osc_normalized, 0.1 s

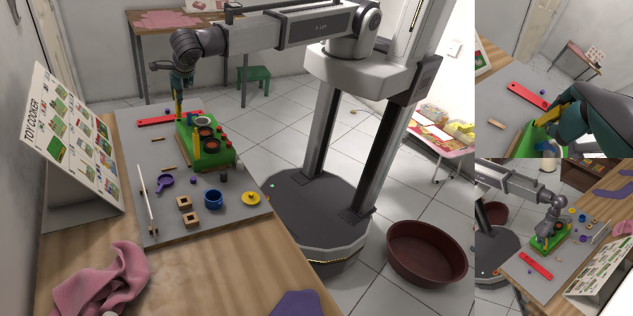R 666 -134 987, 1 0 -100, -34 -94 0, 13, tips 14 32 121, 24 62 123, 6 59 121, -8 28 64, -17 31 56. Base. Camera 1080 712 1473, -49 -62 -61, -80 59 4

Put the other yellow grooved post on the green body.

[-0.001, -0.005, -0.003, -0.002, 0.003, -0.008, 1.00, 0.010, 0.000, 0.000, -0.004, -0.008, -0.001, 0.000, 0.000, 0.000, 0.000, 0.000, 0.000, 0.000, 0.000, 0.000, 0.000, 0.000, 0.000]
